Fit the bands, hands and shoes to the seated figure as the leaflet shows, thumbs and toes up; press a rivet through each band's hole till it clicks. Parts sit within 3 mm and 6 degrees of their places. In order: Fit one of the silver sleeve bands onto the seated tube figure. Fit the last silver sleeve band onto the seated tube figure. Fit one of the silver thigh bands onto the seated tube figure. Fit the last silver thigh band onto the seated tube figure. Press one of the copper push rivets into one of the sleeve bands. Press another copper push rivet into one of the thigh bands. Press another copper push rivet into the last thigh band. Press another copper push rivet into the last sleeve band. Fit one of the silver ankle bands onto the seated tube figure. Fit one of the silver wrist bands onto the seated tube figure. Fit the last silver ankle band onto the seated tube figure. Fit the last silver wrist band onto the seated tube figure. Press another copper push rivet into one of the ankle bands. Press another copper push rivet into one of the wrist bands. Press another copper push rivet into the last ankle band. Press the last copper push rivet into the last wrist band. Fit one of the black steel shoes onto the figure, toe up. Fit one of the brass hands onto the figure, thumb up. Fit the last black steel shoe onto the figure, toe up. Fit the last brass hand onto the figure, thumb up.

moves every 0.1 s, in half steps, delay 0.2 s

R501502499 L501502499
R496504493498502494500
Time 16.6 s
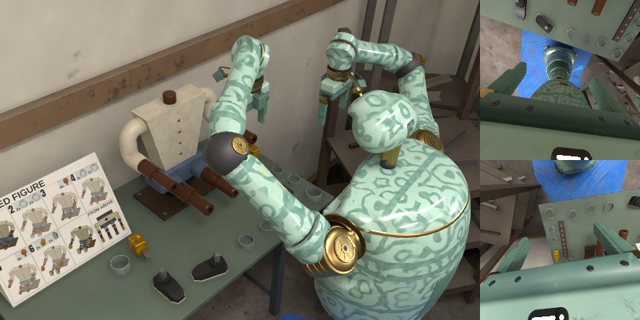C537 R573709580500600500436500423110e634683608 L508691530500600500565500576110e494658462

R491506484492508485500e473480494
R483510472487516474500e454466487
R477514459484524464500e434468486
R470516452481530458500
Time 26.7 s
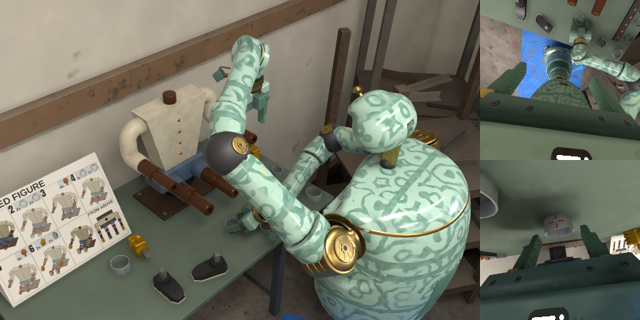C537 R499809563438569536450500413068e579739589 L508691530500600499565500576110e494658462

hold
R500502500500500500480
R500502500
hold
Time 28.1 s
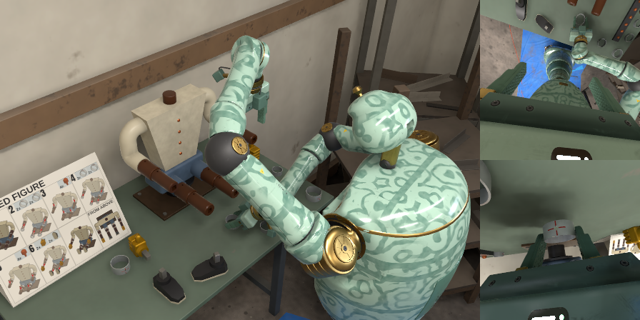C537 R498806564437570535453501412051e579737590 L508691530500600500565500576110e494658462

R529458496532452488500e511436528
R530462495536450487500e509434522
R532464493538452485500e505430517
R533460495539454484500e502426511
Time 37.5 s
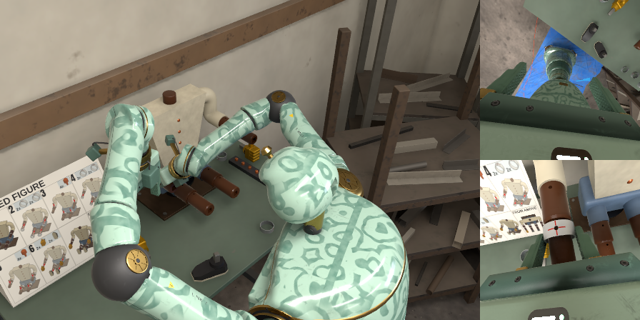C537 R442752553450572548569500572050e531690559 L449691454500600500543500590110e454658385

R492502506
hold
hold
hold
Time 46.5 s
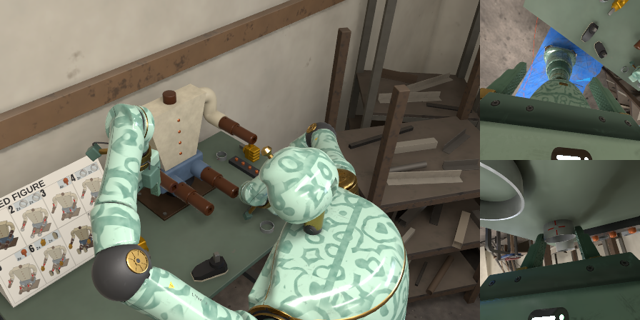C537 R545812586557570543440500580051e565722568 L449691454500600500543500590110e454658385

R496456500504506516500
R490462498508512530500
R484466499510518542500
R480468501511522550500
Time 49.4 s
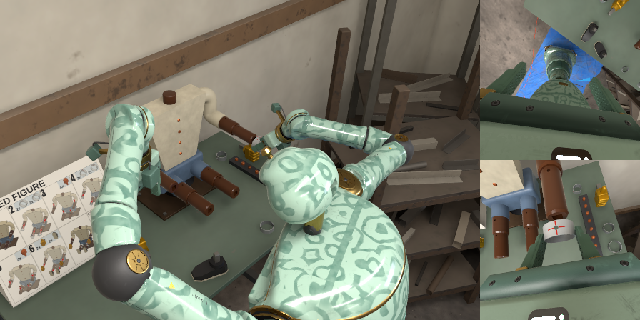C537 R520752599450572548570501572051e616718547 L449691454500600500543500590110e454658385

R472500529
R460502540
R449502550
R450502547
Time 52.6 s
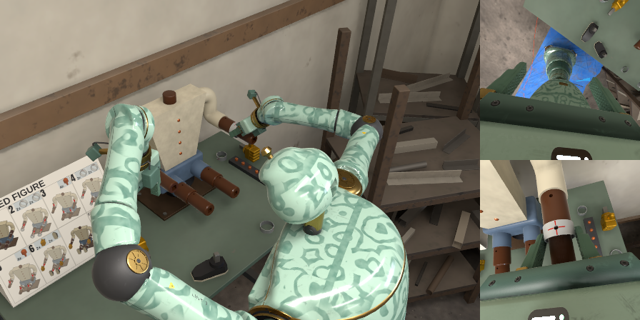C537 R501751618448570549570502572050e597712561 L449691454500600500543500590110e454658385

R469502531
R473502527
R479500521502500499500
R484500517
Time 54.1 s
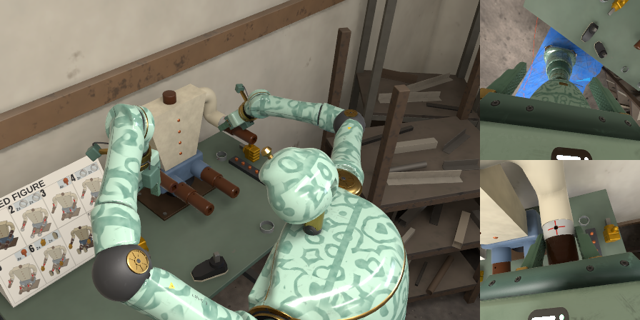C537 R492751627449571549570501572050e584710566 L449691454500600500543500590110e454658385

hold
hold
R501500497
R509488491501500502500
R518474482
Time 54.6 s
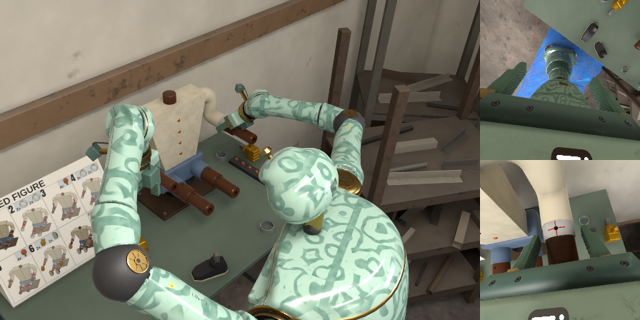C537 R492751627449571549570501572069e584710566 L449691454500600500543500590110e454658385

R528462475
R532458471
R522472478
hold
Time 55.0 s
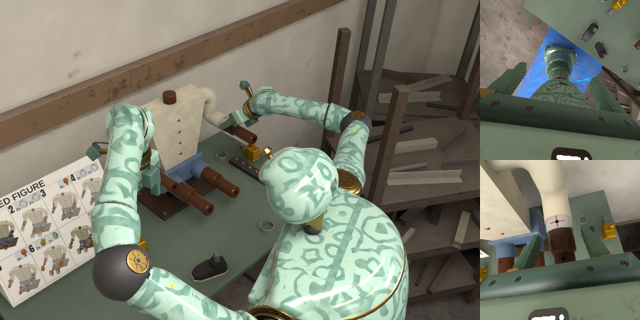C537 R496745623448570549570501572069e589710564 L449691454500600500543500590110e454658385

hold
hold
R513496498494506505500
R528490497487512511500
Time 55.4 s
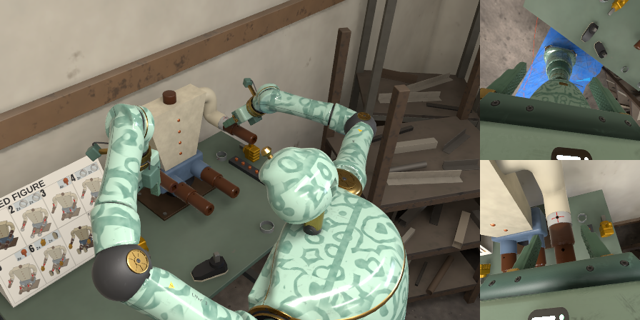C537 R498742621448570549570501572069e592711563 L449691454500600499543500590110e454658385

R548490503478520515500
R568496506470530517500
R588516510465536515500
R599536511463540512503
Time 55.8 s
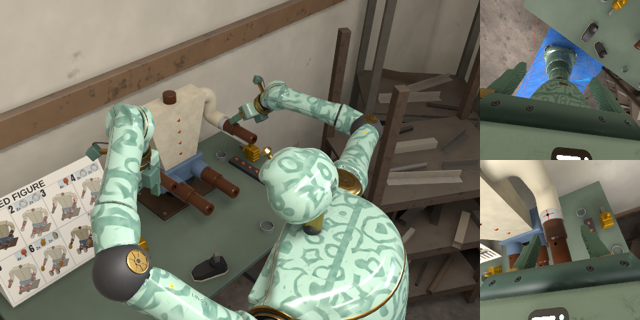C537 R505740622448571547577516562069e596711561 L449691454500600500543500590110e454658385

R603558509462540505500e539514474
R601574506462538499500e531512478
R597584499464536495500e524506481
R593588494465538493503e522502485
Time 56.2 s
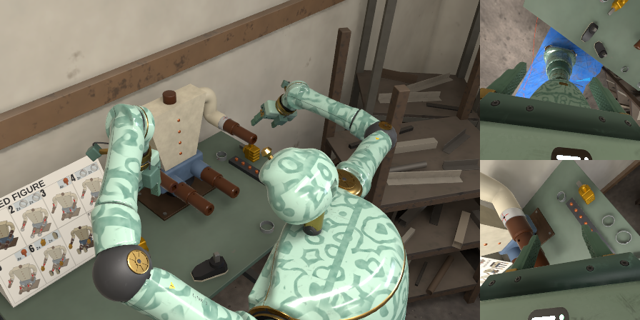C537 R526749624455580540589534531072e606714556 L449691454500600500543500590110e454658385

R591588490466538490500e513500487
R590588489467538487500e508500494
R589590487467538487500
R590590484469540486500
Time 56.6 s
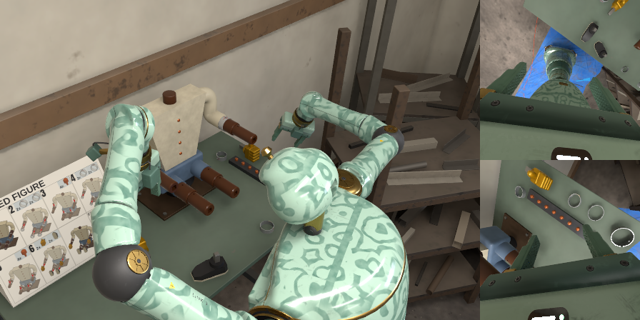C537 R546767623469591528594533496075e610715553 L449691454500600500543500590110e454658385

R589588482472542485500
R588586483473542482500
R581580482476540483500
R574570483480538483500
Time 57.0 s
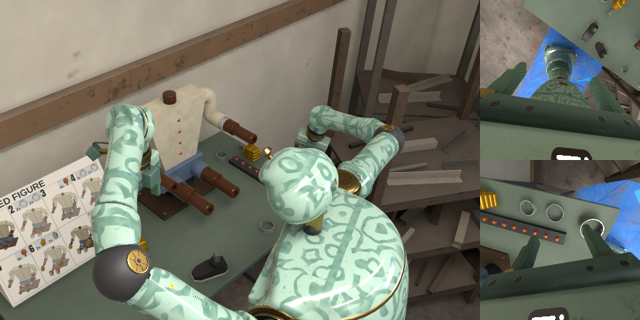C537 R565787620485598513590519461075e611714552 L449691454500600500543500590110e454658385

R557554485487528487500
R539536489491520491500
R521518494495510494500
R508508498
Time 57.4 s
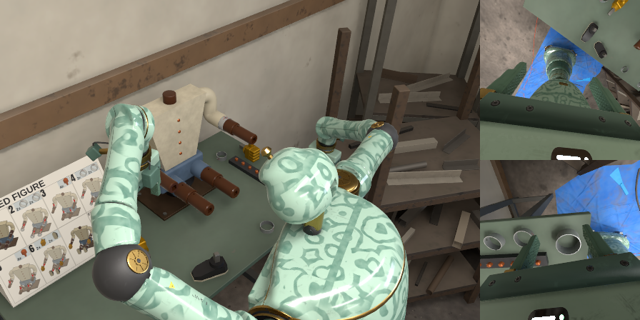C537 R579801617497600502579503439075e607714555 L449691454500600500543500590110e454658385

hold
hold
R500502496501510502500
R502502490501524502500e516502492
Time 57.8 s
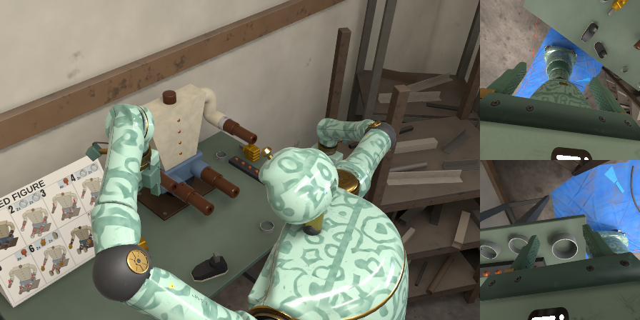C537 R581802616499600500577501436075e605714556 L449691454500600500543500590110e454658385

R504504485501538502500e519500488
R504504480501548502500e520496486
R504504476500556500500e518492487
R505504473498560501500e518492487
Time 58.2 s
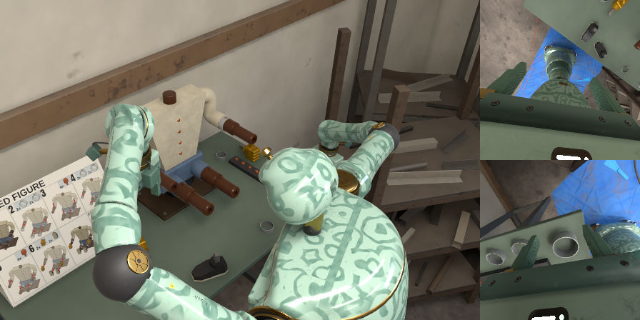C537 R581802614498600501562502422075e607714555 L449691454500600499543500590110e454658385

R507502474498562501500e518490487
R511500477500562500500e521488483
R513500476500558500500
R513500478500552500500
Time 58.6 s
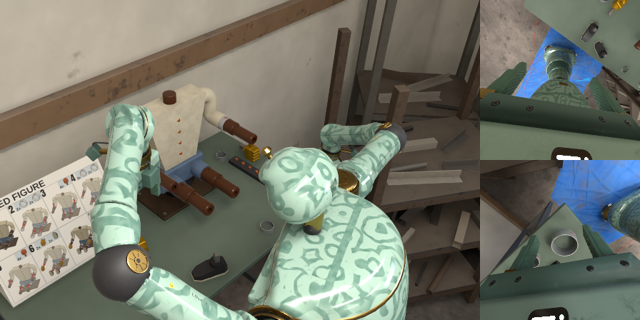C537 R582802609498600501522501402075e611712552 L449691454500600499543500590110e454658385

R507498483500540500500
R504500489500528500500
R500500496498514501500
hold
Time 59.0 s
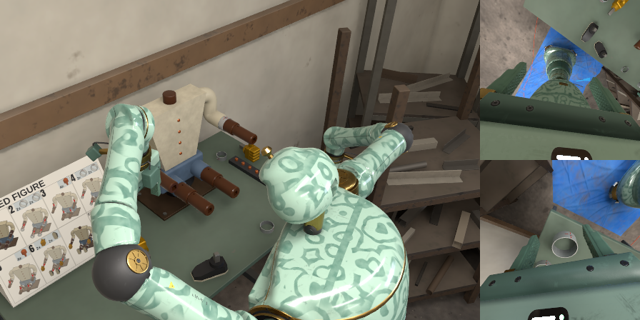C537 R585802605498600502487501401075e615709549 L449691454500600500543500590110e454658385

R500502500
hold
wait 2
R493500499500510500500
R483500502500524500500
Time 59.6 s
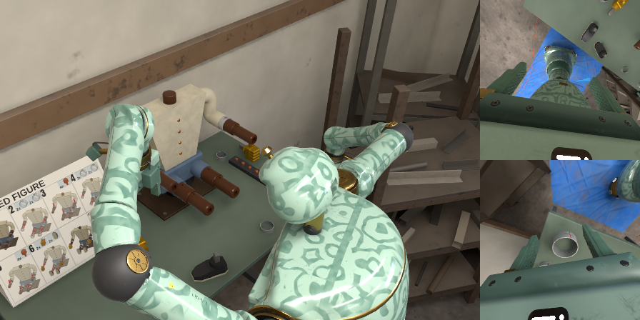C537 R585802604498600501483500401075e615709549 L449691454500600500543500590110e454658385

R473498504499538498500
R467496505499548498500
R462496505500554500500e486502512
R462496505500552500500
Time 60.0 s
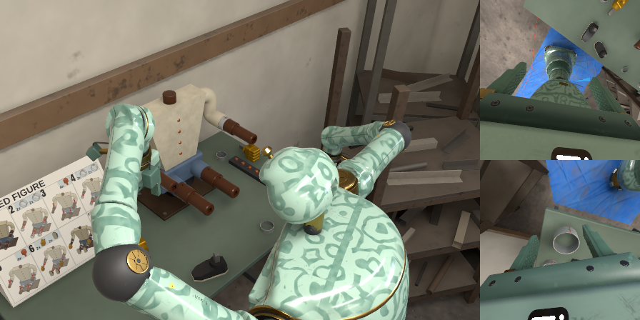C537 R581801605499600501468500405075e613708551 L449691454500600500543500590110e454658385

R470498503500540500500
R480498501500528500500
R491500500500514500500
hold
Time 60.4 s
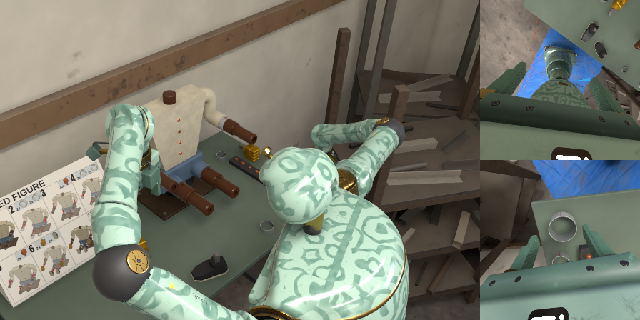C537 R574800606499600500436500423075e609708553 L449691454500600500543500590110e454658385

hold
R498520501
R498536501501500502500
R500544500
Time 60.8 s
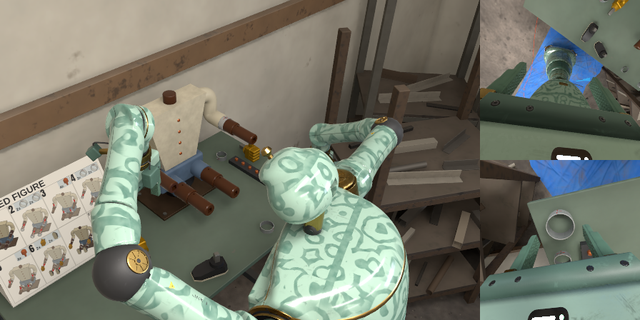C537 R573800606499600500431500427075e609708554 L449691454500600500543500590110e454658385

R500542500
R500538500
R500532500
R503520501
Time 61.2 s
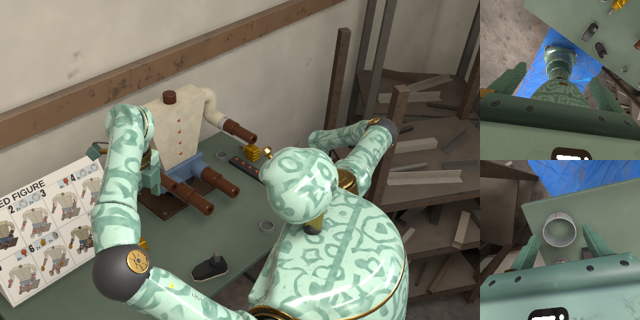C537 R572808606498600500431499427075e605710557 L449691454500600500543500590110e454658385

R502508499
hold
R500502500502500499479
R500502500
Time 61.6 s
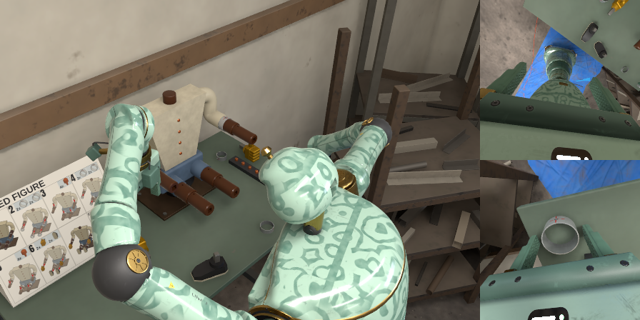C537 R572813606498600501431499427075e602711558 L449691454500600500543500590110e454658385

hold
hold
hold
R500502500500500500496
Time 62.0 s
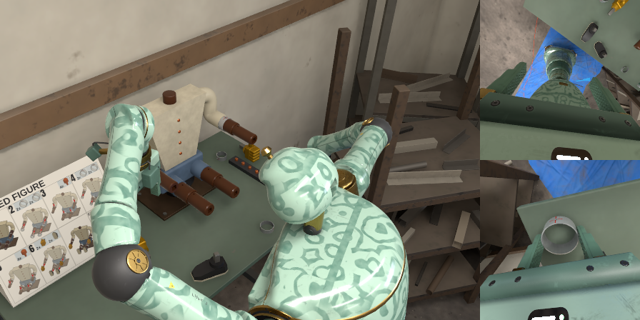C537 R572813606499600501431500427058e602711558 L449691454500600500543500590110e454658385

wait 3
R499480498
R498460496500498500500
R488458490504488496500
R477466485508474489500
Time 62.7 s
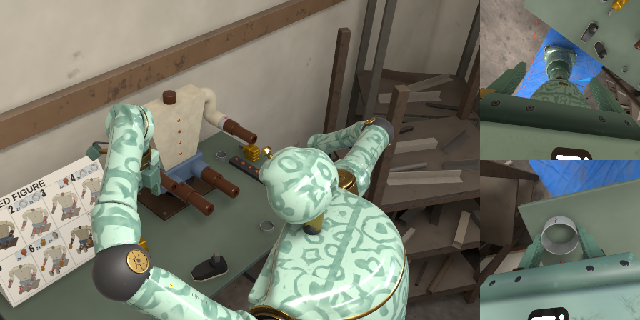C537 R572810606499600501432500427057e603711557 L449691454500600499543500590110e454658385

R466474481513460482500e512496492
R461480479516450479500
R457484481519446479500
R456490479519446479500
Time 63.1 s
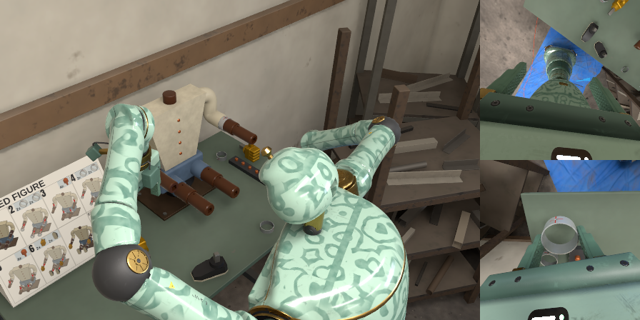C537 R566802603507599510450512414057e607709555 L449691454500600499543500590110e454658385

R454490478521446479500
R453490477521446479500
R451490477523446479500
R450492476523446479500
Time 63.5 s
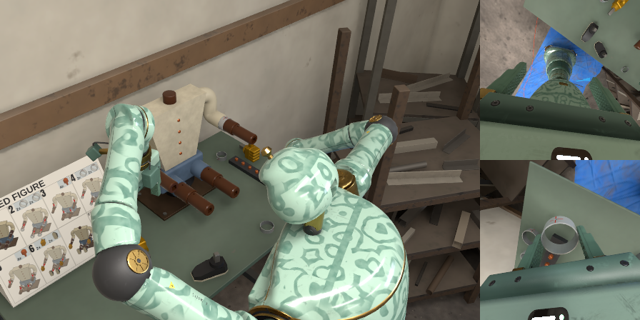C537 R557799598515594529491531405057e605708556 L449691454500600499543500590110e454658385

R449492474524446481500
R448492472524446481500
R448490472525446483500
R447490470527446482500
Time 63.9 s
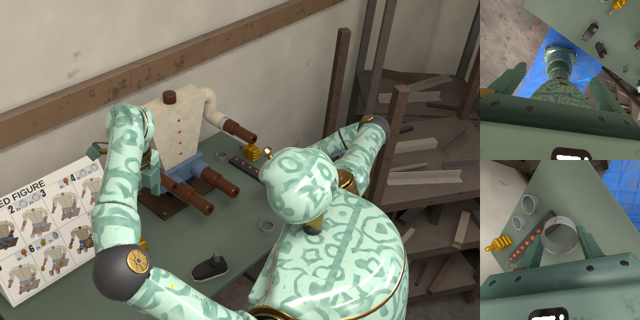C537 R546797593512585551534545417057e601710559 L449691454500600499543500590110e454658385

R445490469528448484500
R444490468528448484500
R443490466529448486500
R440490465530448485500
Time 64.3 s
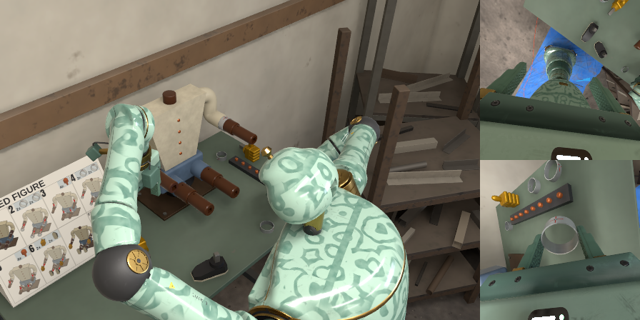C537 R535794586498572569567552448057e595713562 L449691454500600499543500590110e454658385

R438492461533448486500
R438492460536450487500
R437492458538452486500e449532510
R435492454538454488500
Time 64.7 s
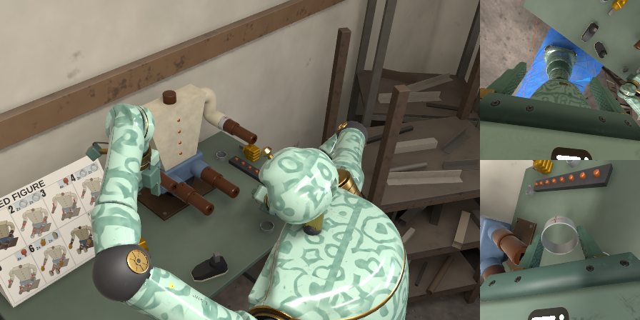C537 R522792578476556579586551491057e587719564 L449691454500600500543500590110e454658385

R433490451541456488500
R431494447543458488500
R429492446547460488500
R426492445548462489500
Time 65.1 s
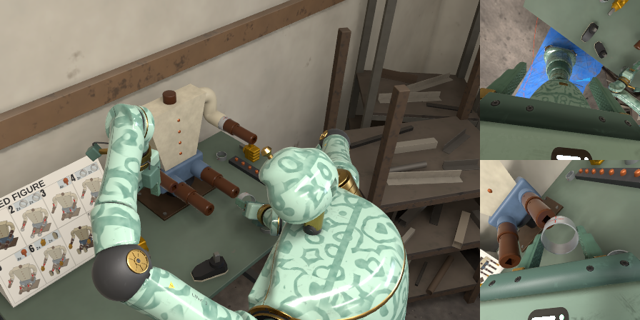C537 R507790568453535581586538533057e576727566 L449691454500600500543500590110e454658385

R427494447547468492500e429540488
R431496451546474493500e428534486
R444496463538480495500
R459498476527488496500
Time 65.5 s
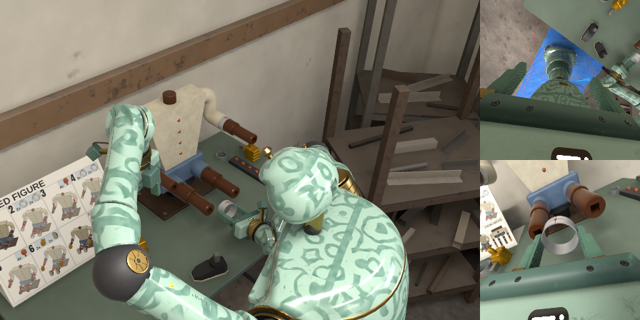C537 R492788557435511575576514564057e561737564 L449691454500600500543500590110e454658385

R479500488513494498500
hold
hold
hold
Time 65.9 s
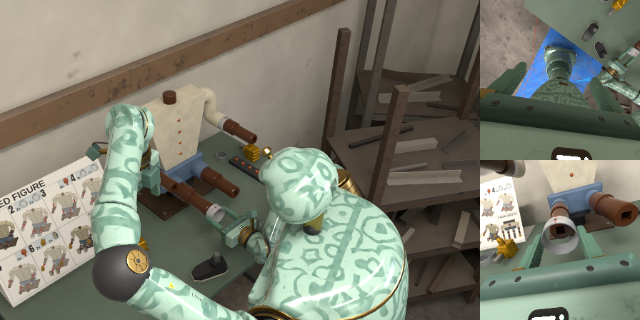C537 R484787553429501571571501571057e552741562 L449691454500600500543500590110e454658385

R491506509500500500490
R482508518501498497500
R475506526
R470502530
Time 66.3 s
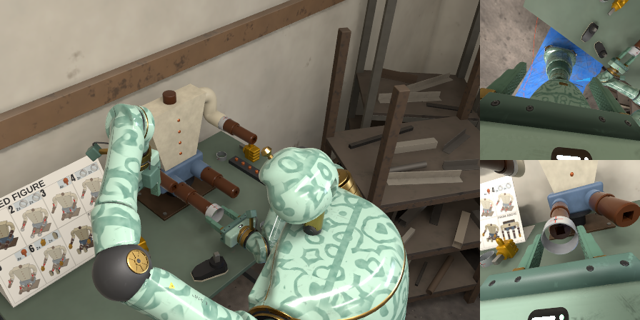C537 R483788554429501570570501571057e552741562 L449691454500600500543500590110e454658385

R462502537
R456502542
R462506537e489490501
R473510527498500501513
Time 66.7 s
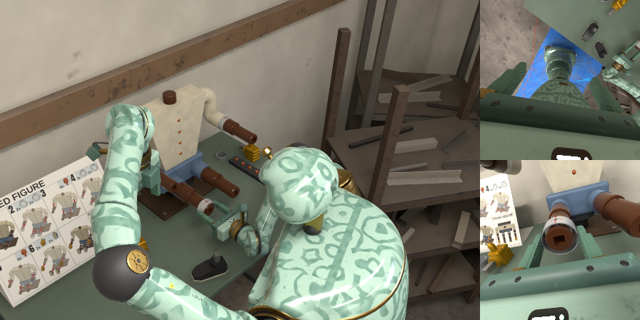C537 R475788561428501570570500572057e549737563 L449691454500600500543500590110e454658385

R488508512
R497504504
hold
R502502499499500498500
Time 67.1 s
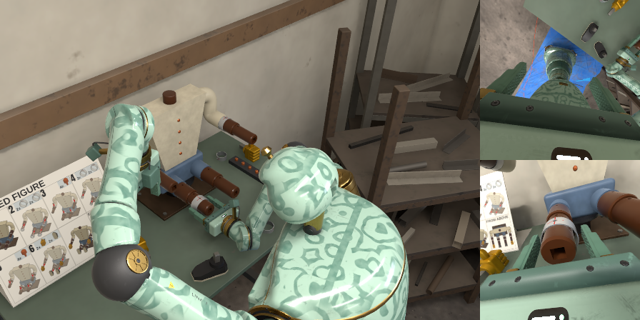C537 R470789566428501570570501572070e546736563 L449691454500600500543500590110e454658385

R502502499494500492500
R500502500487500487500
R500504500480500478500e521468514
R502504499472500471500
R502504499468500467500
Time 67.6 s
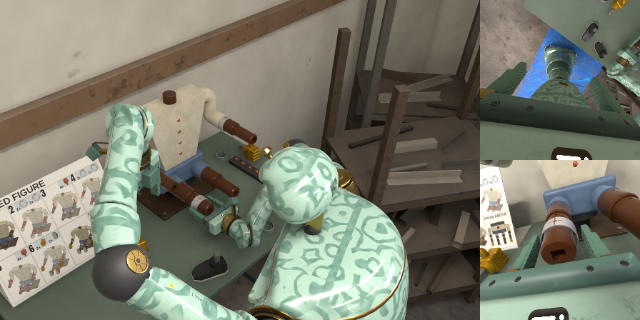C537 R470789566429508570570500572070e547734564 L449691454500600500543500590110e454658385

R501504497468500467500
R501506497467502465500
R501506497465502466500
R501504497466500468500
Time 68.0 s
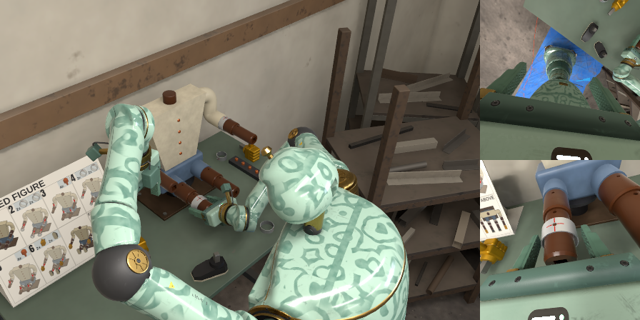C537 R470790566434539564570500572070e552724567 L449691454500600500543500590110e454658385

R503502496470500470500
R501502497477500476500
R499502498483500484477
R500502500491500491500
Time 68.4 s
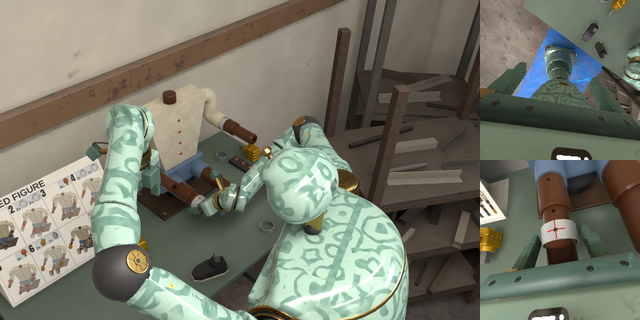C537 R471790565447567551570501571070e554716568 L449691454500600500543500590110e454658385

hold
hold
hold
hold
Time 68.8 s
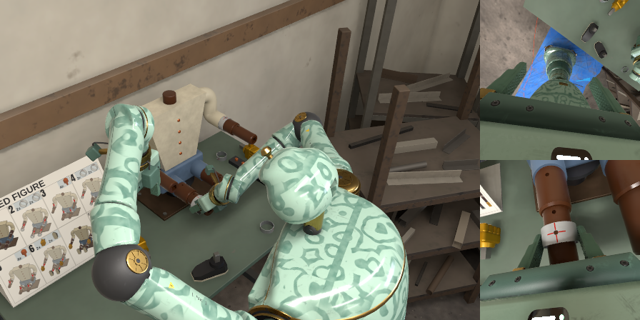C537 R471790565452575546570501572057e554714568 L449691454500600500543500590110e454658385

R500500500
R497498504
R495498507499500503500
R493498508
R493498508499500503500
R492496506499500503500
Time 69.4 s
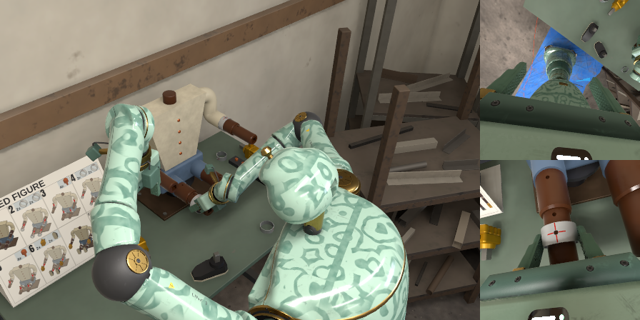C537 R470790566452575546570501572057e554713568 L449691454500600500543500590110e454658385

R493496508499500503500
R493498508
R493500508
R493502508
